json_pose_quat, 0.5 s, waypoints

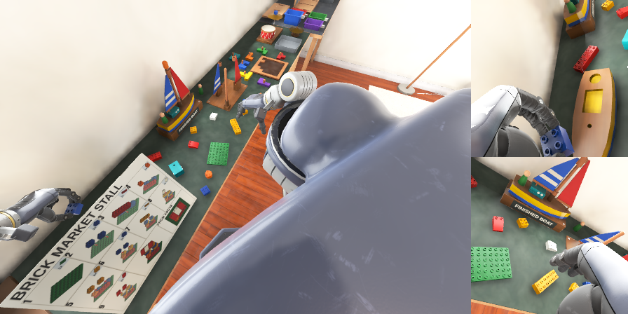R 321 -390 249, 0 -1 -100, 100 0 0, 96, tips 15 -12 123, 21 106 124, 4 106 125, -13 107 122, -28 104 102. L 533 213 190, 2 -3 -100, -72 69 -4, 25, tips 15 -28 124, 24 -67 125, 5 -68 125, -10 -43 56, -22 -41 51. Base. Camera 75 -38 725, 34 -37 -86, -73 -68 1
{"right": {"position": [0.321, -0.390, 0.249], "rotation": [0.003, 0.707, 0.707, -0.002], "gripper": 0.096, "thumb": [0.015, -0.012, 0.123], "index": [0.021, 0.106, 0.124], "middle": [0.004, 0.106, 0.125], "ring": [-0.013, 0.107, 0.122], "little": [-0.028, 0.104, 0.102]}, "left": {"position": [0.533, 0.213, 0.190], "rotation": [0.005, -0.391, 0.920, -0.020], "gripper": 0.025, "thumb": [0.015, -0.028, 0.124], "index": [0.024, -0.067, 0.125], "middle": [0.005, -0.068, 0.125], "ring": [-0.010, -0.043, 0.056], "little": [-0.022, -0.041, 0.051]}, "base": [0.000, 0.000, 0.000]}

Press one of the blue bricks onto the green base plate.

{"right": {"position": [0.323, -0.401, 0.244], "rotation": [-0.002, 0.707, 0.707, 0.000]}, "left": {"position": [0.535, 0.202, 0.191], "rotation": [0.006, -0.390, 0.921, -0.013], "gripper": 0.010, "thumb": [0.019, -0.065, 0.107], "index": [0.021, -0.046, 0.117], "middle": [0.005, -0.048, 0.116], "ring": [-0.010, -0.042, 0.056], "little": [-0.021, -0.040, 0.052]}, "base": [0.020, -0.071, 0.000]}
